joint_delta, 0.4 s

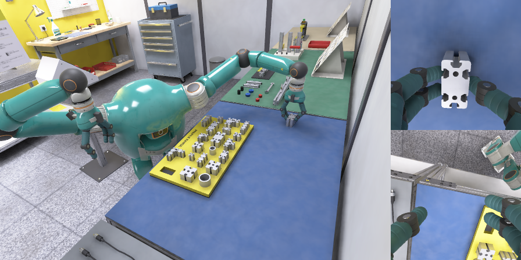R joints 157 89 -74 122 -48 108 112, 357 -218 211, 0 1 -100, -79 62 0, 67, tips 0 -43 146, 12 41 147, -12 41 147. L joints 112 133 -85 94 -72 87 17, 337 630 40, 0 0 -100, 87 50 0, 25, tips 0 21 145, 12 -21 146, -12 -21 147. Torso joints 256. Base. Camera 1081 -128 655, -79 27 -55, 39 91 -11

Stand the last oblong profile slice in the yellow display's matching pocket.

R499501500501499499499501t500500500i500500500 L522511557562502557528485t500485494i500510497m500512496 B500500500
